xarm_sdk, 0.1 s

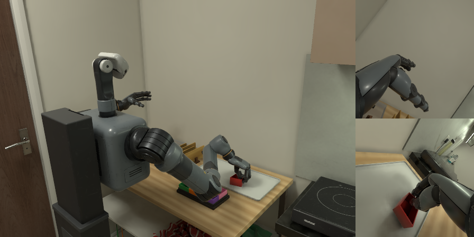R 631 -237 40, 1 -6 -100, 39 -92 6, 0, tips 17 41 123, 24 55 124, 6 52 124, -13 40 64. L 521 341 388, 49 -87 -8, -84 -44 -32, 96, tips 17 13 122, 29 -106 123, 6 -107 125, -18 -107 121. Base. Camera -517 -899 795, 69 66 -31, 68 -73 -3
right.set_servo_cartesian([630.9, -236.6, 40.4, 176.6, 0.6, 22.9])
right.set_gripper_position(0)
right.move_thumb(16.9, 40.9, 122.8)
right.move_index(24.2, 54.6, 124.2)
right.move_middle(5.6, 52.5, 124.2)
right.move_ring(-13.2, 40.2, 63.7)
left.set_servo_cartesian([520.7, 340.7, 387.6, -104.2, -71.0, -137.1])
left.set_gripper_position(850)
left.move_thumb(16.8, 12.6, 122.0)
left.move_index(29.1, -106.0, 123.5)
left.move_middle(5.6, -106.9, 124.6)
left.move_ring(-18.0, -107.0, 121.0)
base.move(0.0, 0.0, 0.0)

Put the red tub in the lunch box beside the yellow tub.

right.set_servo_cartesian([631.0, -236.5, 41.3, 176.6, 0.6, 22.9])
right.move_thumb(22.0, 73.3, 105.4)
right.move_index(23.1, 37.4, 116.6)
right.move_middle(5.6, 35.7, 114.5)
right.move_ring(-13.2, 40.2, 61.4)
left.set_servo_cartesian([520.5, 340.7, 387.8, -104.2, -70.9, -137.1])
